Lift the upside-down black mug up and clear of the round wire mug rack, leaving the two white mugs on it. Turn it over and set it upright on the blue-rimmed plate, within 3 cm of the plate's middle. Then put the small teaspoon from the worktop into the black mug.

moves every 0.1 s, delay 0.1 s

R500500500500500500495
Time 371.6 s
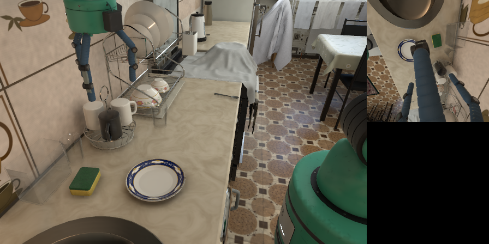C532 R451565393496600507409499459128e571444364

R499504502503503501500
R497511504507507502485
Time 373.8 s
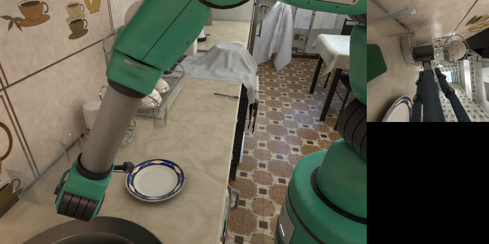C532 R437623417490515598447415507040e512499349

R499514514508499502500
R500506507504499500500
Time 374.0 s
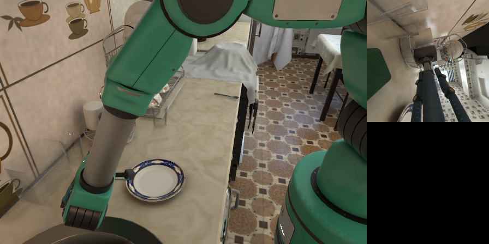C532 R437628421490507599450413501040e506509351

hold
hold
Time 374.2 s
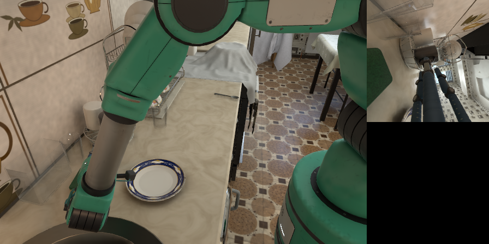C532 R437628422489505599450414499040e504512352

R500500502
R500501509500501500500
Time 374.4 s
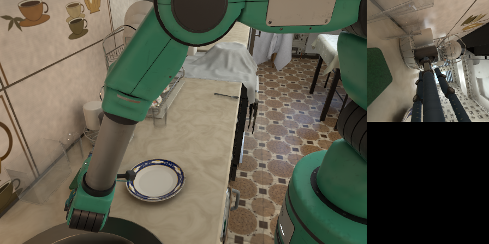C532 R436628422489505599450414498040e504512352

R499503517
R498503520
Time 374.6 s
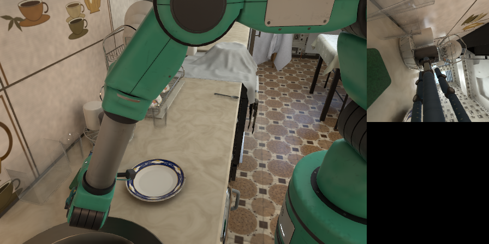C532 R436629424490505599450414499040e504512353

R498501519
R498501518
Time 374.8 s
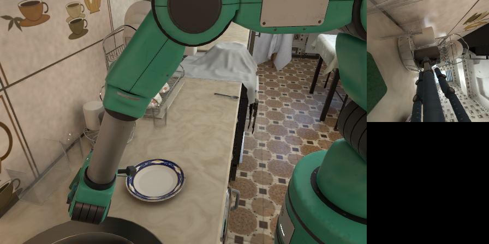C532 R436629429490505599450414499040e503513355

R499501517
R499500515
